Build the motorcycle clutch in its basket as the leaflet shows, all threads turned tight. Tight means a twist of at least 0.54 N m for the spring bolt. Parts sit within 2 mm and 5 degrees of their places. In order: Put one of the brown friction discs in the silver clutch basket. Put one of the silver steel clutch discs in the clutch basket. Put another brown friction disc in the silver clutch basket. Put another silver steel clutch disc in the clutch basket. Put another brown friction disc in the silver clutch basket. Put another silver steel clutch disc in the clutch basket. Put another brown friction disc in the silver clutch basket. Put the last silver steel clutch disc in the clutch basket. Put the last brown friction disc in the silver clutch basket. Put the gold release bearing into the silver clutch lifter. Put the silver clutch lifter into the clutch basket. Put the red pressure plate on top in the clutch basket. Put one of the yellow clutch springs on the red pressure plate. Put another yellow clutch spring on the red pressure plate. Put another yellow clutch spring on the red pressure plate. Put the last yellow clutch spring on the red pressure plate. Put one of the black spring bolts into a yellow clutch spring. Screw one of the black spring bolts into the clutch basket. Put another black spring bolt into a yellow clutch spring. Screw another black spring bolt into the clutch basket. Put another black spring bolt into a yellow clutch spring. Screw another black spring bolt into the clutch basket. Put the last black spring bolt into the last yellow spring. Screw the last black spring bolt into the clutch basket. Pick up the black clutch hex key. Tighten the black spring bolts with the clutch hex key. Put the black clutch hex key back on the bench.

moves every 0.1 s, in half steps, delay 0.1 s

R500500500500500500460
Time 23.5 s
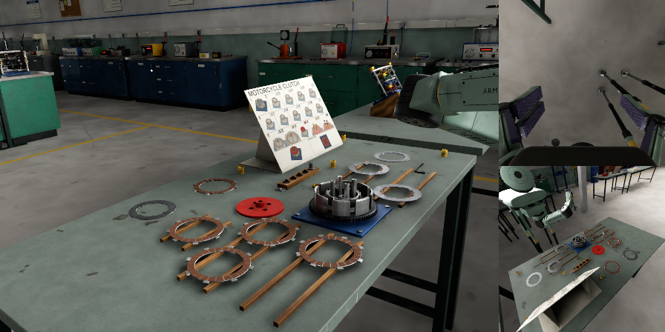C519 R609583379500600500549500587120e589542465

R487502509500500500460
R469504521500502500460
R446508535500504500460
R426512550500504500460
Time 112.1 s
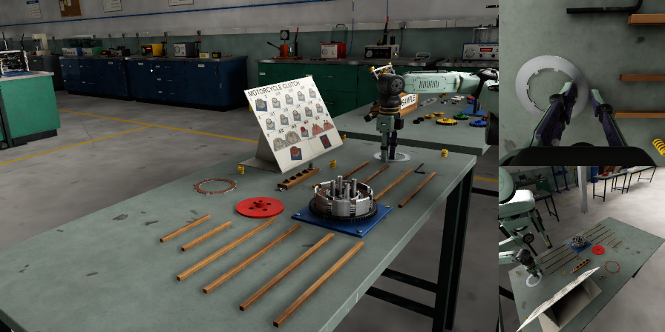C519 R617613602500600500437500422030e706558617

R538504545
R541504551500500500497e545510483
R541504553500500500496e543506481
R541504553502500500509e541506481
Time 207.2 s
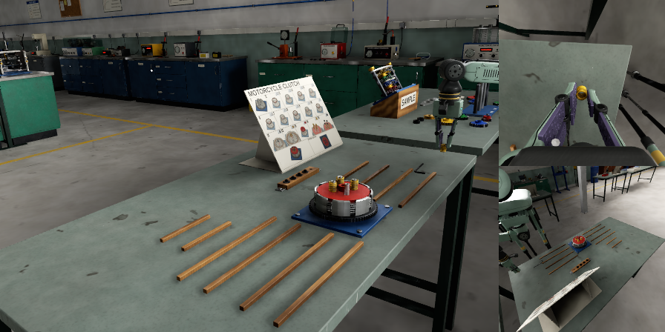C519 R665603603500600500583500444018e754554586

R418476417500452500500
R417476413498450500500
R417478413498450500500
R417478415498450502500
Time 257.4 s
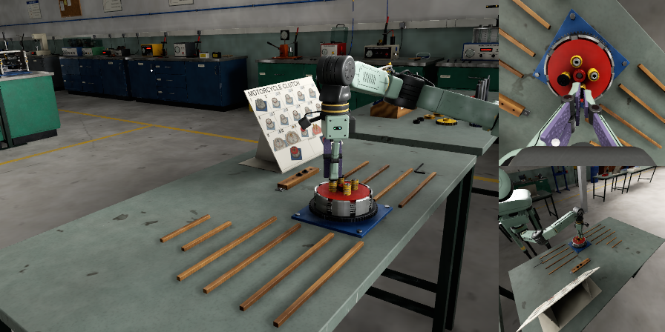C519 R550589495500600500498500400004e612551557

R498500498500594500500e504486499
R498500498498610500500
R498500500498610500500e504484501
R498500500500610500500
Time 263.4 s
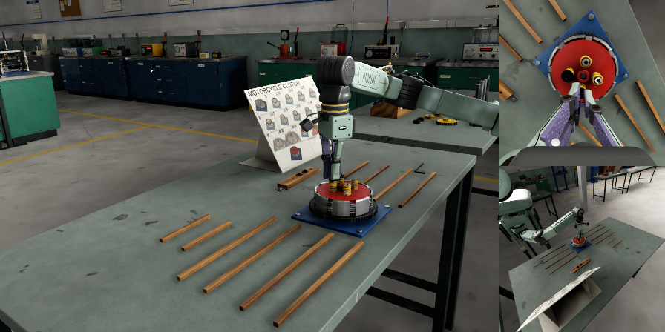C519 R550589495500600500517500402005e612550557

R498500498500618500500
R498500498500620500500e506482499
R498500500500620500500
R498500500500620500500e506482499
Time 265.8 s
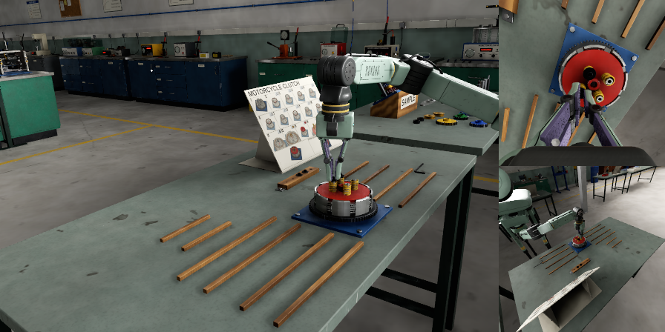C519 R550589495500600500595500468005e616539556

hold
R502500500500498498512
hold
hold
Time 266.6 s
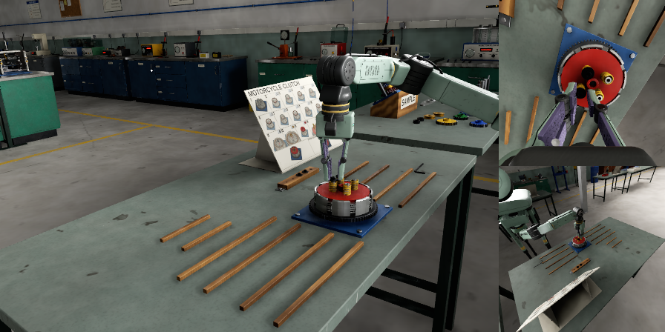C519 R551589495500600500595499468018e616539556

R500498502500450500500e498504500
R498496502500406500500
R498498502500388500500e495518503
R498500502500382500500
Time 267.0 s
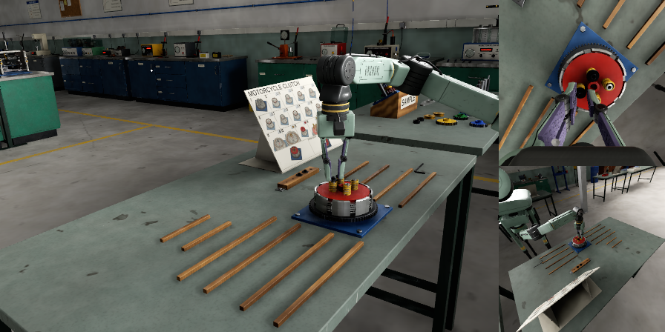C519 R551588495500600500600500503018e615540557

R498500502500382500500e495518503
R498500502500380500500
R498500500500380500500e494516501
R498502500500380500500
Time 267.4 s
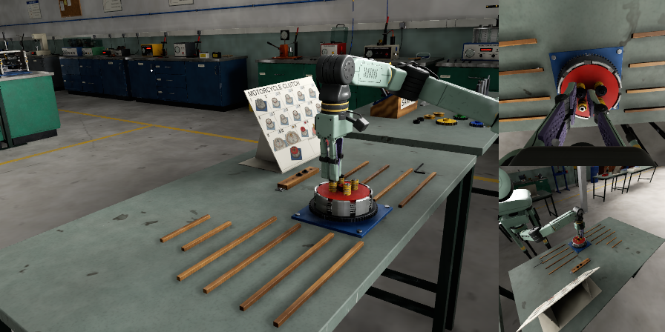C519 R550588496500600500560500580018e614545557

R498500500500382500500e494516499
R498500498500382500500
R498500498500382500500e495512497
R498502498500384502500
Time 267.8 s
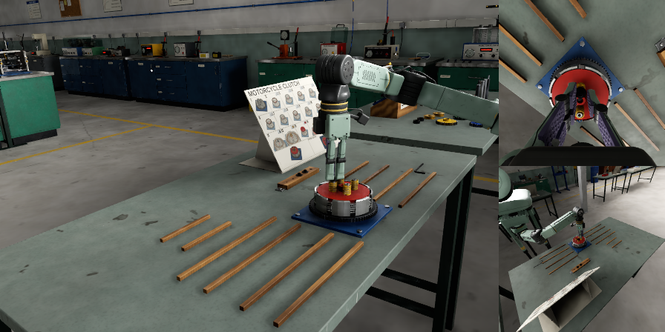C519 R550588496500600500474500596018e613549557

R500500498500384502500e496510499
R500500498500384500500
R500500498500380500500e498506498
R499500496500382500500e504486497
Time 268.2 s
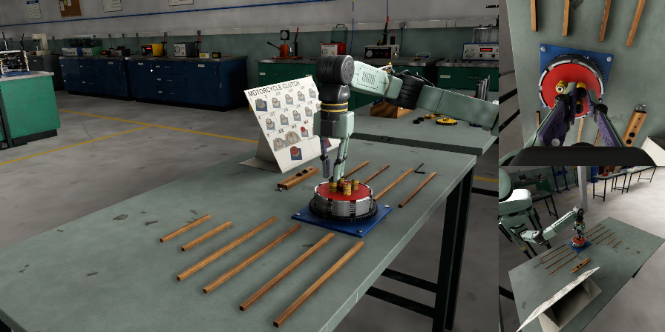C519 R550588495500600500408500540018e612551557

R499500496500380500500e504490499
R502500498500382500500
R502500500500380500500e496510499
R502500498500382500500e500498498
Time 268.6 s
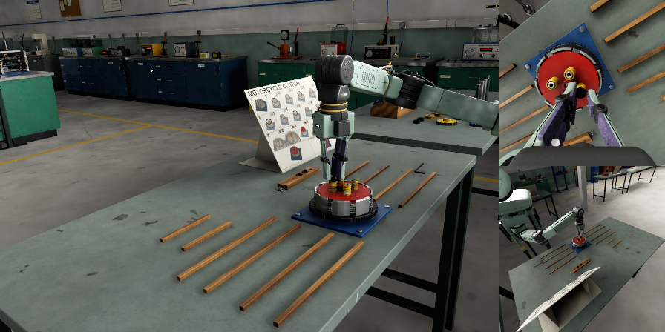C519 R550588495500600500417500444018e611551556

R502500498500384502500e504486501
R502500500500382502500e503494504
R502500502500380500500
R502504502500390500489e496512501
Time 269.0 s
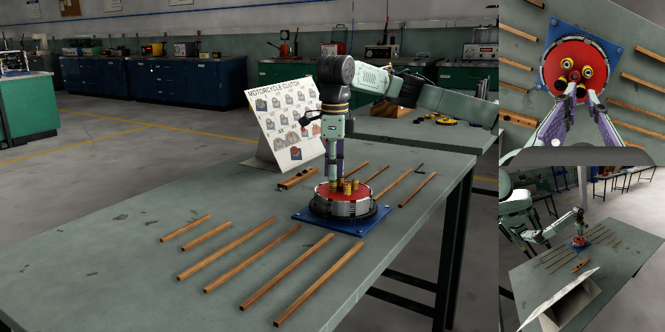C519 R550588495500600500481500402018e612550557

R502504500500430500500
R500500500500478500500
hold
hold
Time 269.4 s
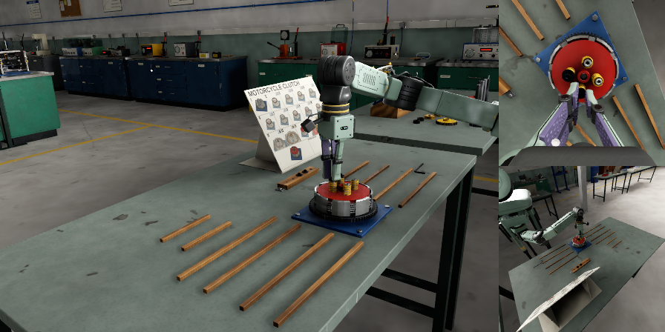C519 R550589495500600500533500406007e611552557

R502500498500500500500
R502500498500508500500
R500500498500550500500
R500500498500594500500e504488499
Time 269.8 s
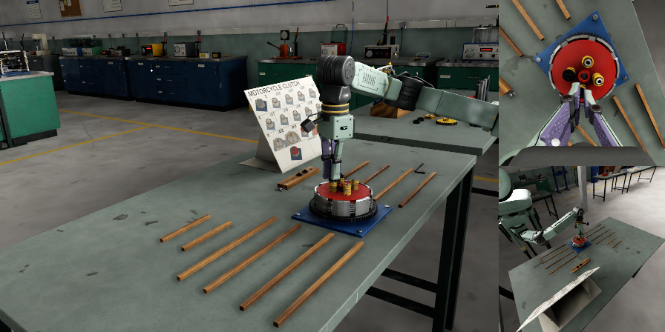C519 R550589495500600500525500403005e611552557

R498500498500614500500
R498500498498620500500e504484499
R498500500498620500500
R498500500500620500500e504484499
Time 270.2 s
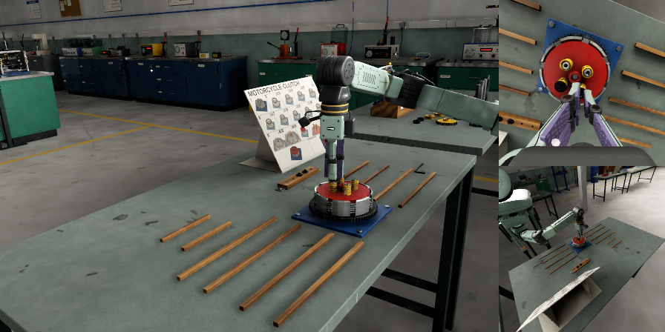C519 R550589495500600500445500416005e612549557

R498500500500620500500
R498500500500620500500e506482499
R498500500500620500500
R498500502500618500500e508480500
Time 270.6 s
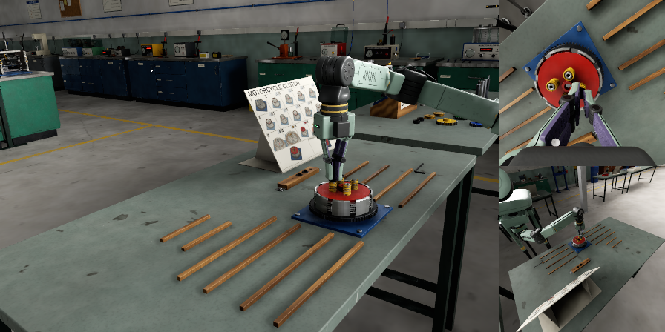C519 R550589495500600500402500481005e613546557

R498500502500618500500
R500500502500616500500e508478498
R500500502500618502500
R500500502500620502500e510476498
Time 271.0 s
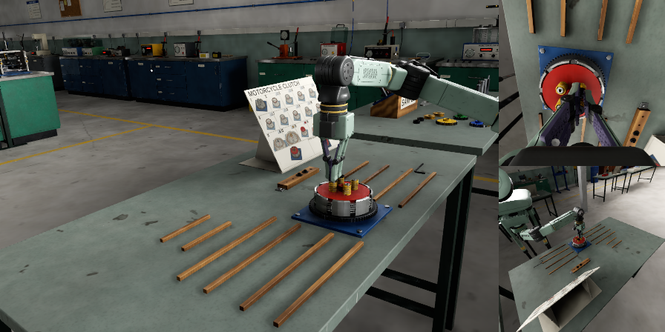C519 R550589495500600500423500564005e615542556

R500500502500620500500e504492501
R500500502500620500500
R502500502500620500500
R502500500500618500500e498506502
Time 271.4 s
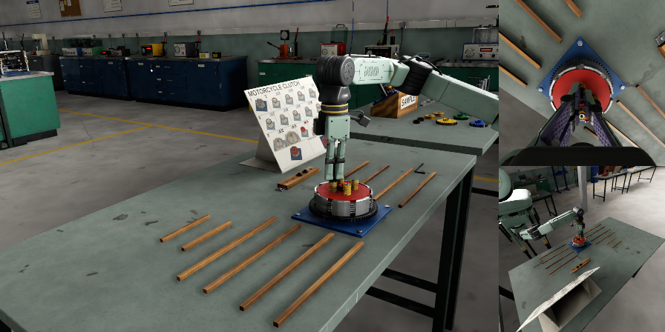C519 R550589496500600500503500600005e616539556

R502500500500622500500
R502500500500620500500
R502500500500618500500e500502502
R502500500500618500500
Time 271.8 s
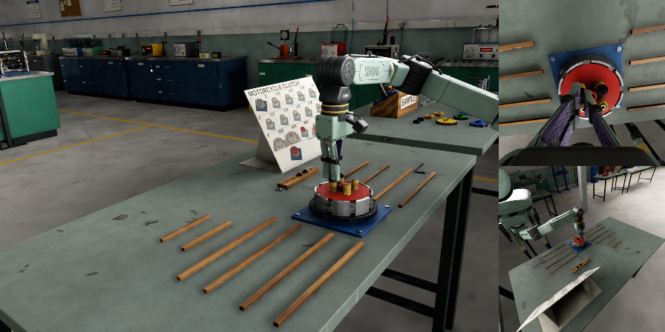C519 R550589495500600500580500560005e616539556

R502500498500618500500
R502500498500612500512e507478493
R502500500500568500500
R502500500500522500500
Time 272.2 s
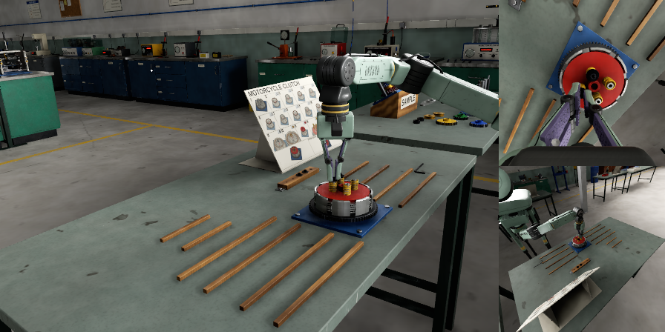C519 R550589495500600500597500477006e617537556

R500500500500504500500
R500500500500492500500
R500498500500450500500
R498498502500406500500e493518504
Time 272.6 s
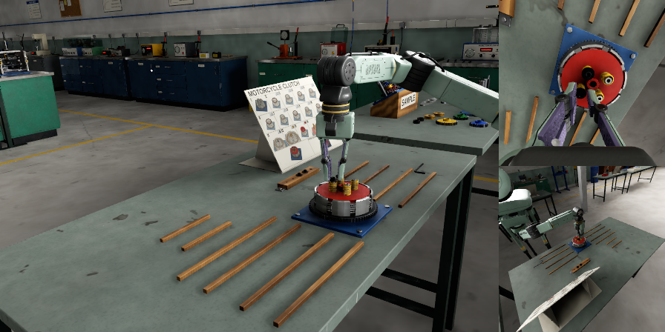C519 R551589495500600500595500470018e617537556

R498498502500386500500
R498500502500384500500e493520504
R498500502500382500500
R498500500500384500500e494518501
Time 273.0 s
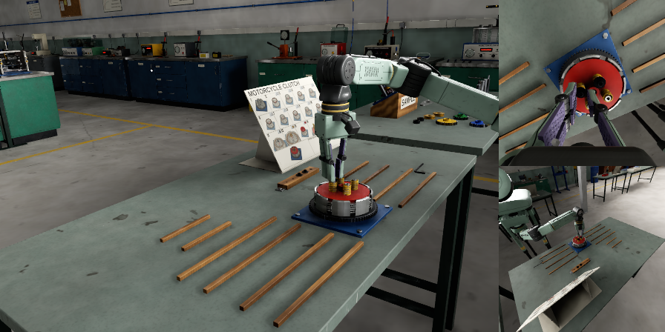C519 R550589496500600500588500547018e615541557

R498502500500382500500
R498500500500382502500e494516501
R498500500500378502500
R498500500502382500500e493514497
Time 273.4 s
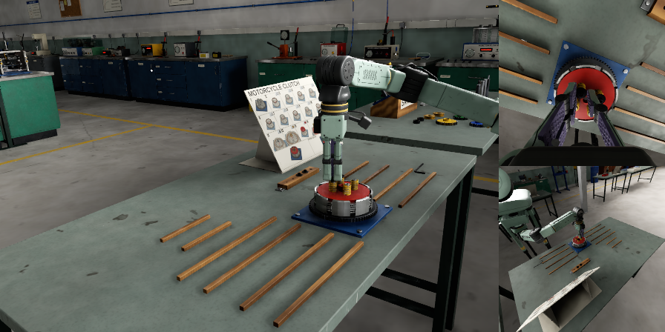C519 R550589496500600500519500598018e614546557

R498502498502384500500
R498500498500384500500e493516497
R498500498500384500500
R500500498500382500500e495510497
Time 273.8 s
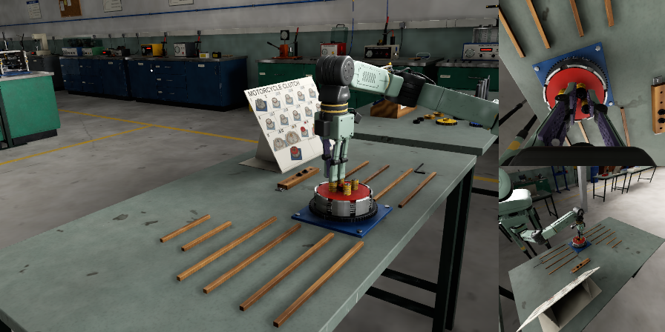C519 R549589496500600500428500569018e612550557

R502502498500380500500
R500500498500380500500e498508498
R499500496500380500500e504486497
R501500496500384502500e504486501
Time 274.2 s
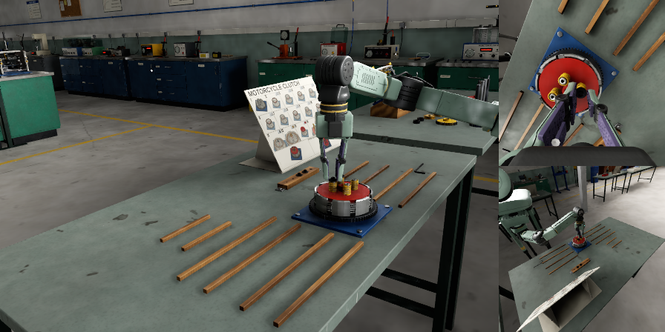C519 R549589495500600500401500485018e612551556

R502498498500382502500
R502500500500382500500e496510499
R502502500500384498500e500504500
R502500500500382500500e504488501
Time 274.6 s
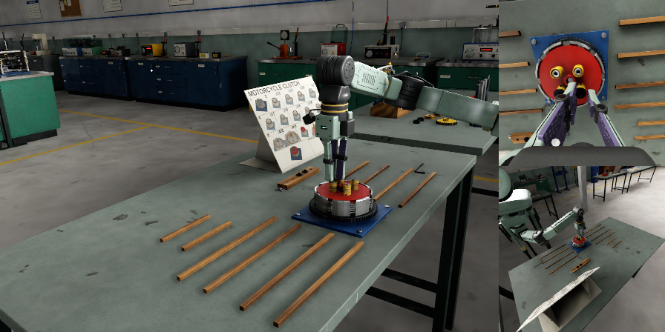C519 R550589495500600500449500414018e611551556

R502500500500380500500e504490501
R502502502500388500500
R502504500500432500500
R500502500500476500500
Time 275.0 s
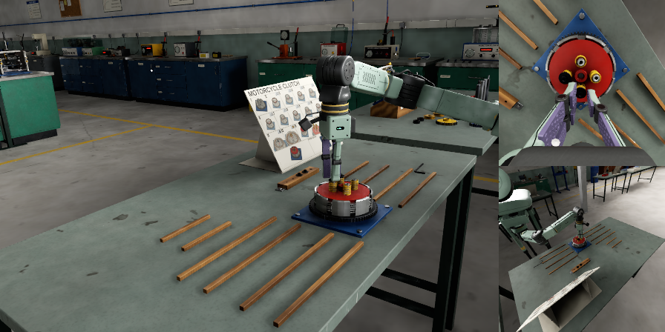C519 R550589495501600500529500404018e612552557

R500498500500496500500
hold
hold
R500500500500502500489
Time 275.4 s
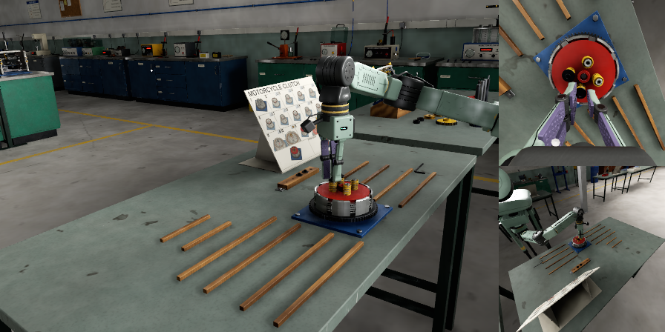C519 R550589495500600500533500406018e611552557

hold
R500500500500500500500
hold
hold
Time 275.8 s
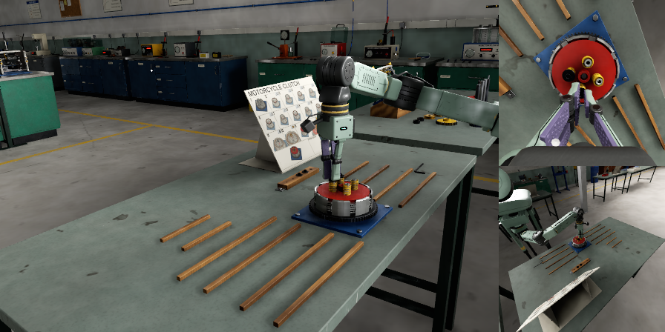C519 R550589495500600500533500405006e611552557

hold
R502500498500508500500
R500500498500550500500e504488501
R500500498500594500500
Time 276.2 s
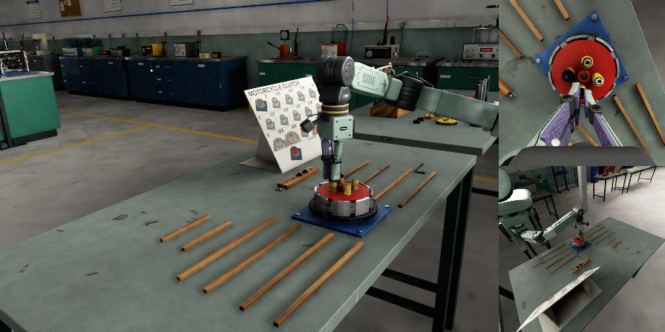C519 R550589495500600500517500402005e612551557

R498500498500614500500e504486499
R498500498500616500500
R498500498500620500500e506484501
R498500500500620500500
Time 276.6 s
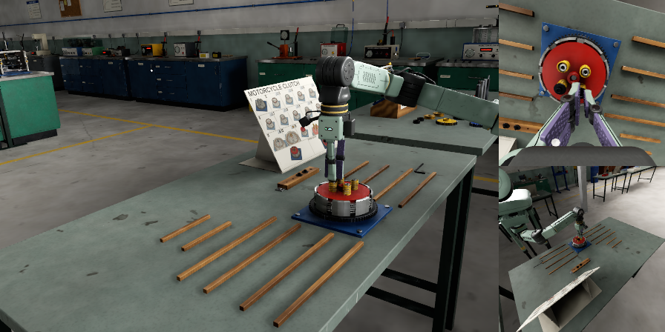C519 R550589495500600500436500423005e613548557

R498500500500622500500e506482499
R498500500500620500500
R498500500500620502500e508480500
R498500502500618502500
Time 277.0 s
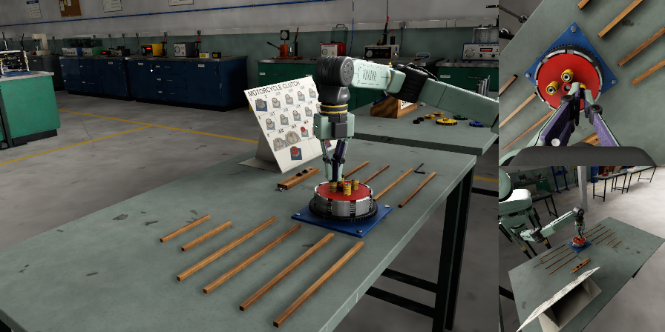C519 R550589495500600500400500492005e613545556

R498500502500618500500e510478500
R498500502498618500500
R500500502500618500500
R500500502500616500500
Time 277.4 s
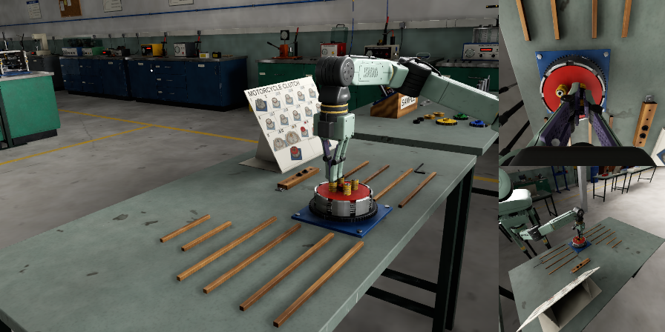C519 R550589495500600500431500572005e615541557

R500500502500620500500
R500500502500618500500
R502500502500618500500e499508504
R502500500500618500500
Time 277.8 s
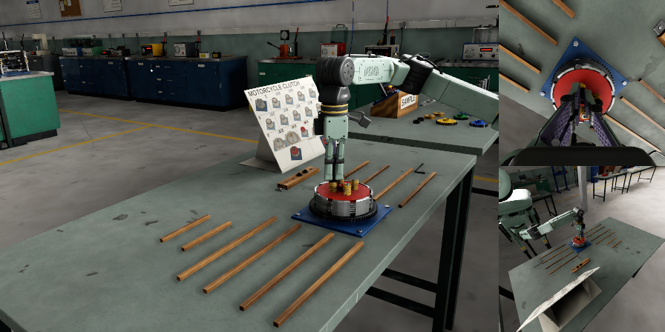C519 R550589496500600500513500599005e616539556

R502500500500620500500
R502500500502620500500e500500500
R502500500500618500500
R502500500500616500500e498504500
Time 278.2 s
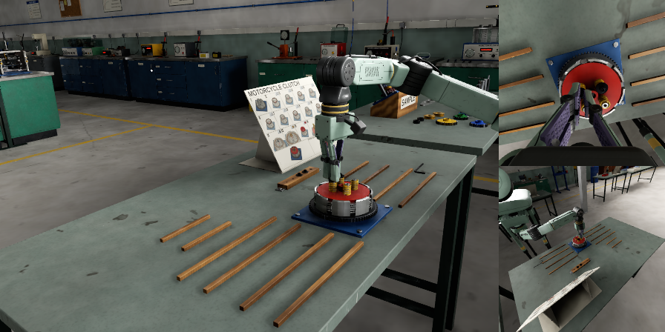C519 R550589495500600500586500550005e616540557

R502500498500616500500
R502500498500612500512
R502500498500570500500
hold
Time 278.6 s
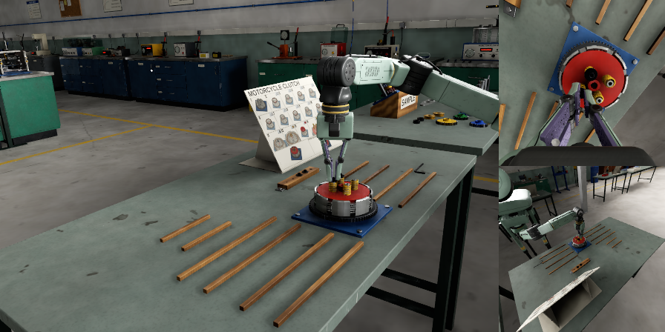C519 R551589495500600500595500469011e616539556

R500500500500504500500
R500500502500492500500
R500498502500450500500
R498498502500406500500e494514501
